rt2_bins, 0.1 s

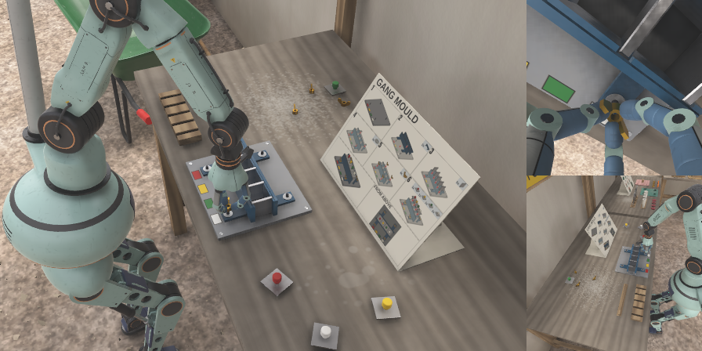R 247 -264 54, -5 1 -100, -2 -100 -1, 11, tips 0 -14 144, 13 7 145, -10 5 144. Base. Camera -124 -1120 1076, 35 62 -70, 87 -49 0

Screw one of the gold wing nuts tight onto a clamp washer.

0 127 128 127 127 125 128 254 128 128 128 128 128 128 128 128 128 128 128 128
